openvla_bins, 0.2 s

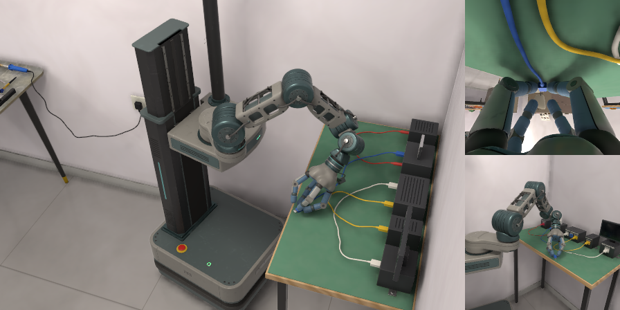R 232 164 1844, -59 77 24, -12 20 -97, 33, tips 0 -26 157, 26 0 157, 0 26 157, -26 0 157. Camera 1401, -6 -74 -67

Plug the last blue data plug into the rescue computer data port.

128 129 129 128 128 128 36 128 132 128 125 128 128 128 124 128 131 128 128
